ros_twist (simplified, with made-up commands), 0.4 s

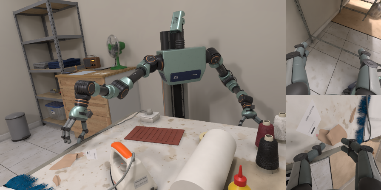R 590 -726 793, 39 -32 -86, 60 -62 50, 40, tips 0 -30 146, 12 28 147, -12 28 147. L 447 286 585, 76 -38 -53, -40 -91 8, 126, tips 0 75 145, 12 -74 147, -12 -74 147. Camera 1382 -541 1162, -95 17 -26, 20 97 -10

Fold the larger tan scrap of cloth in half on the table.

right_twist: {linear: {x: 0.013, y: -0.012, z: -0.046}, angular: {x: 0.25, y: -0.14, z: -0.56}}
right_gripper: {position: 0.050}
right_thumb: {thumb_x: 0.000, thumb_y: 0.000, thumb_z: 0.000}
right_index: {index_x: 0.000, index_y: 0.000, index_z: 0.000}
right_middle: {middle_x: 0.000, middle_y: 0.000, middle_z: 0.000}
left_twist: {linear: {x: 0.000, y: 0.000, z: 0.000}, angular: {x: 0.00, y: 0.00, z: 0.00}}
left_gripper: {position: 0.126}
left_thumb: {thumb_x: 0.000, thumb_y: 0.000, thumb_z: 0.000}
left_index: {index_x: 0.000, index_y: 0.000, index_z: 0.000}
left_middle: {middle_x: 0.000, middle_y: 0.000, middle_z: 0.000}
